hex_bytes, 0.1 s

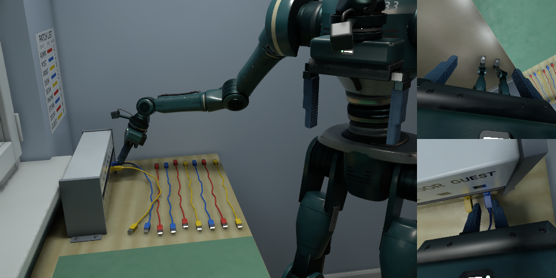R -322 546 1382, -49 86 -9, -17 1 99, 24. L 191 189 573, 0 100 0, -73 0 68, 110. Base. Camera 615, -1 33 94, 100 4 0

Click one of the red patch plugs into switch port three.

7BE7387AE86C7FC73FC8D800800800800800800000800800800
